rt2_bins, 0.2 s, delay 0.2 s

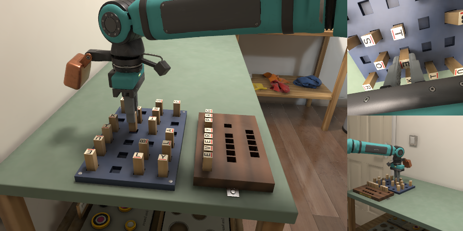R 839 414 48, 0 0 -100, -76 65 0, 17. Camera 299 655 371, 72 -49 -49, -56 -83 1

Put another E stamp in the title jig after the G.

0 121 105 140 128 128 82 255
